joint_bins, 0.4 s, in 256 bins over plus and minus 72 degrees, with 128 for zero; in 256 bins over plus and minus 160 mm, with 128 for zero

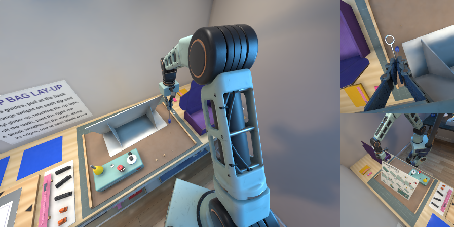R joints -35 36 0 86 0 58 -12, 486 315 997, 0 0 -100, -73 68 0, 3. Torso joints 392. Base. Camera -5 158 1525, 63 19 -75, 29 -96 0

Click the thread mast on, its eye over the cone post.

128 126 128 127 128 131 129 1 128 128 128 128
